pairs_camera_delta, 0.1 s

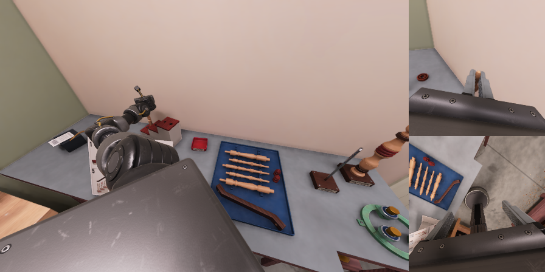R 395 129 145, 0 74 67, 50 58 -64, 110. L -426 -258 937, -50 -37 78, 85 -35 38, 9. Base. Head 60 42. Camera 758, 0 -74 -67

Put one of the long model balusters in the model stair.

R: position x=+0 y=+0 z=+0 | L: position x=+0 y=+4 z=+4 grip=-9 | base forward=+0 left=+0 turn_left=+0.0
